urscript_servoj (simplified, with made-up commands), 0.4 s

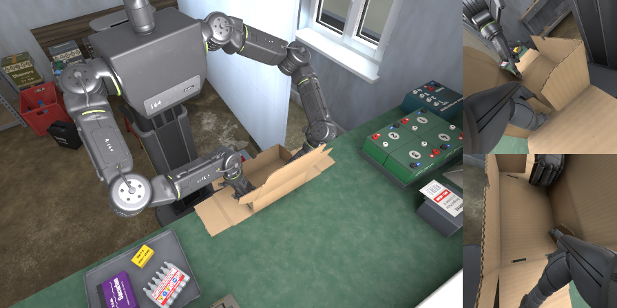R joints 61 15 -103 101 47 -70 60, 347 38 795, -33 -25 -91, 73 54 -42, 81, tips 14 -26 95, 28 122 77, 4 34 54, -8 32 49, -14 27 82. L joints 37 57 -66 84 106 -60 -92, 410 267 774, 0 0 -100, 15 99 0, 0, tips 14 -34 104, 17 -44 104, 2 -41 104, -10 -42 100, -23 -41 91. Torso joints 768. Base. Camera 787 -253 1616, -55 36 -75, 62 78 -8
right: servoj([1.0732, 0.2568, -1.8038, 1.7605, 0.8221, -1.2291, 1.0426])
right: rq_move(0)
right: set_thumb([0.014, -0.026, 0.095])
right: set_index([0.028, 0.122, 0.077])
right: set_middle([0.004, 0.034, 0.054])
right: set_ring([-0.008, 0.032, 0.049])
right: set_little([-0.014, 0.027, 0.082])
left: servoj([0.6435, 0.9964, -1.1575, 1.4636, 1.8498, -1.0408, -1.6063])
left: rq_move(255)
left: set_thumb([0.014, -0.034, 0.104])
left: set_index([0.017, -0.044, 0.104])
left: set_middle([0.002, -0.041, 0.104])
left: set_ring([-0.010, -0.042, 0.100])
left: set_little([-0.023, -0.041, 0.091])
set_torso([0.768])
set_base([0.000, 0.000, 0.0000])

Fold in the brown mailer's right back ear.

right: servoj([1.1478, 0.3515, -1.8808, 1.8382, 0.8934, -1.1095, 0.7345])
right: set_index([0.014, 0.116, 0.086])
right: set_middle([0.004, 0.033, 0.055])
right: set_ring([-0.008, 0.031, 0.049])
right: set_little([-0.014, 0.027, 0.081])
left: servoj([0.6332, 0.9796, -1.1621, 1.4341, 1.8508, -1.0354, -1.6272])
left: rq_move(254)
left: set_thumb([0.018, -0.066, 0.084])
left: set_index([0.016, -0.027, 0.096])
left: set_middle([0.004, -0.032, 0.100])
set_torso([0.766])
set_base([0.000, 0.000, 0.0003])
